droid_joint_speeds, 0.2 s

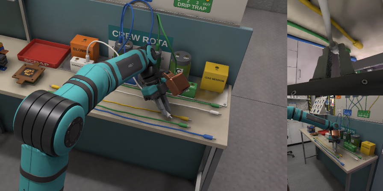R joints -3 17 94 -36 85 119, 766 -88 42, -17 -59 -79, 96 -29 0, 14. Camera -42 -331 860, 69 29 -67, 45 -89 7

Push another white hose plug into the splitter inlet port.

[0.00, -0.18, -0.14, 0.87, 0.02, 0.04, 1.00]
